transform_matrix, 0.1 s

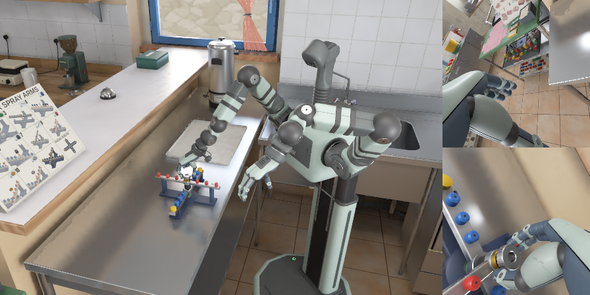R 531 -228 124, -2 0 -100, 91 -41 -2, 33, tips 14 17 104, 21 63 106, 5 62 105, -8 34 47. L 493 268 355, 0 0 -100, -100 0 0, 81, tips 13 10 103, 18 -89 104, 3 -89 105, -11 -90 102. Base. Camera 975 1040 1005, -38 -79 -49, -90 43 0
right matrix: 0.410 0.912 -0.025 0.531 0.912 -0.411 -0.005 -0.228 -0.014 -0.021 -1.000 0.124; gripper: 0.033; thumb: 0.014 0.017 0.104; index: 0.021 0.063 0.106; middle: 0.005 0.062 0.105; ring: -0.008 0.034 0.047
left matrix: 0.000 -1.000 -0.001 0.493 -1.000 0.000 -0.001 0.268 0.001 0.001 -1.000 0.355; gripper: 0.081; thumb: 0.013 0.010 0.103; index: 0.018 -0.089 0.104; middle: 0.003 -0.089 0.105; ring: -0.011 -0.090 0.102
base: 0.000 0.000 0.000

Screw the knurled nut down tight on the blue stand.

right matrix: -0.066 0.998 -0.017 0.532 0.998 0.066 0.001 -0.226 0.002 -0.017 -1.000 0.124; gripper: 0.038; thumb: 0.013 0.014 0.105; index: 0.020 0.066 0.105; middle: 0.005 0.065 0.105; ring: -0.008 0.034 0.053
left matrix: 0.000 -1.000 -0.001 0.494 -1.000 0.000 -0.001 0.268 0.001 0.001 -1.000 0.354
